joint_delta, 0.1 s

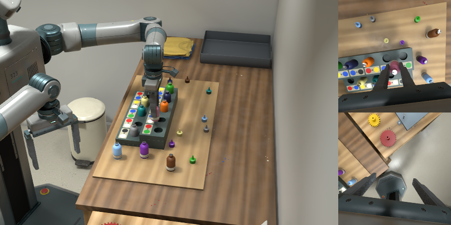R joints 104 56 -80 129 -70 102 -71, 440 -266 248, 0 0 -100, -54 -84 0, 128. L joints 86 46 -78 114 90 -99 82, 551 229 138, 1 0 -100, 24 -97 0, 33. Torso joints 642. Base. Camera 1209 -1159 1211, -32 75 -57, 92 40 0

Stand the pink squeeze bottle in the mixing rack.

R501499500499501501500500 L497548502615525505570498 T499 B500500500
